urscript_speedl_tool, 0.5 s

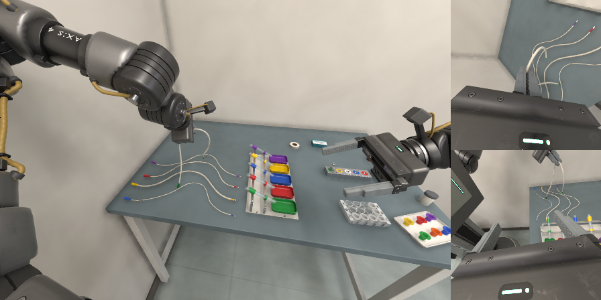R 247 257 286, -92 37 9, 6 -10 99, 110. L -107 276 495, 9 66 74, 7 74 -67, 3. Camera 544, 0 58 81, 100 0 0

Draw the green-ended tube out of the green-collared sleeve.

speedl(in_tool([0.000, 0.000, 0.000, 0.00, 0.00, 0.00]), a=5) # right
rq_move(0) # right
speedl(in_tool([0.000, -0.002, 0.000, 0.00, 0.00, 0.00]), a=5) # left
rq_move(255) # left
